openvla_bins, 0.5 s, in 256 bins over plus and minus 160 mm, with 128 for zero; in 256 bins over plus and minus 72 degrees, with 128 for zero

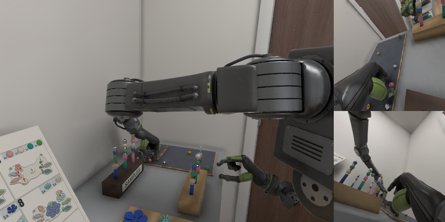R 190 204 708, -95 18 25, -18 -98 2, 15, tips 15 26 125, 15 68 125, 7 43 74, -10 40 66, -22 39 60. L -70 200 858, -2 98 21, -93 6 -37, 7, tips 15 -31 125, 15 -62 126, 6 -43 74, -10 -40 66, -21 -39 59. Base. Camera 404, 3 -98 -21

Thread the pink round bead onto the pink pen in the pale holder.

128 128 128 128 128 128 39 128 128 128 128 128 128 128 128 128 128 128 128 128 128 128 128 128 128 128 128 128 0 129 123 127 129 135 126 128 128 127 128 128 127 127 128 126 128 128 128
